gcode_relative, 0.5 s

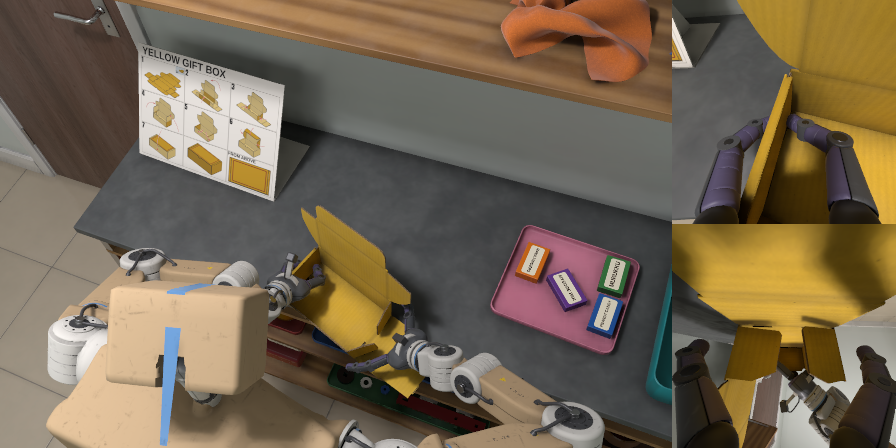R 372 -94 31, 31 76 -58, -95 31 -9, 126, tips 0 -91 136, 0 90 136. L 470 104 35, 81 -2 -58, -2 -100 0, 6, tips 0 10 144, 0 -13 145. Base. Camera -177 -414 1397, 47 31 -83, 40 -91 -11

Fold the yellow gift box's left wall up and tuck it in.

T1 G91 G1 X16.6 Y20.9 Z-2.0 A-0.1 B0.1 C1.7 S126.1
T2 G91 G1 X-0.1 Y0.4 Z-1.0 A-0.2 B0.5 C0.0 S0.0
T2 M100 (thumb) 0.0 -1.2 -0.1
